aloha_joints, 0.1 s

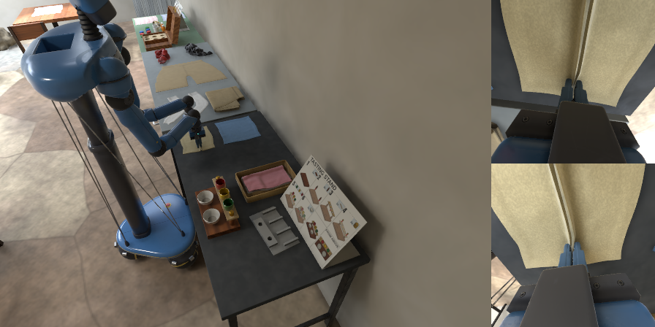R joints -42 10 87 0 -98 -49, 390 65 837, 0 0 -100, 100 3 0, 7. L joints 4 -8 107 0 -100 -93, 385 237 837, 0 1 -100, -100 -3 0, 8. Torso joints 742. Base. Camera 252 -1413 2015, 21 70 -68, 95 -31 -3
[0.069, -0.131, 1.874, -0.005, -1.748, -1.615, 0.08, -0.735, 0.177, 1.522, 0.001, -1.702, -0.863, 0.07, 0.742, 0.000, 0.000, 0.000]

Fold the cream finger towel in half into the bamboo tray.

[0.068, -0.130, 1.888, -0.004, -1.760, -1.615, 0.06, -0.733, 0.178, 1.540, 0.001, -1.718, -0.865, 0.05, 0.741, 0.000, 0.000, 0.000]
